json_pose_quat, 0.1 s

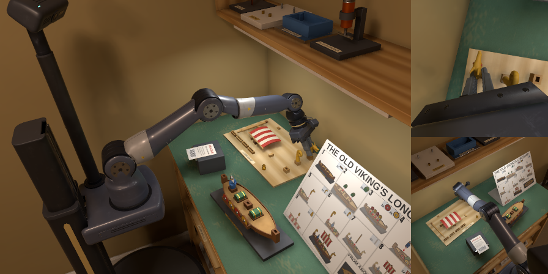R 780 -113 47, 22 -33 -92, -86 -50 -3, 13. Base. Camera 97 -1007 891, 23 80 -56, 93 -35 -12
{"arm": {"position": [0.780, -0.113, 0.047], "rotation": [0.090, 0.847, -0.491, 0.183], "gripper": 0.013}, "base": [0.000, 0.000, 0.000]}

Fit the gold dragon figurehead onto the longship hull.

{"arm": {"position": [0.781, -0.112, 0.055], "gripper": 0.000}}
